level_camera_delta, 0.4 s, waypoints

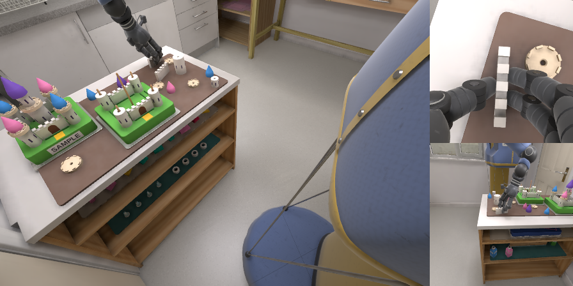R -323 461 891, 18 93 32, 87 0 -49, 8, tips 0 -16 176, 15 15 178, -15 15 178. Camera 1305, -5 79 61, 100 6 0

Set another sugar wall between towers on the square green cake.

R500440495500491500492t500509497i500493497m500493498
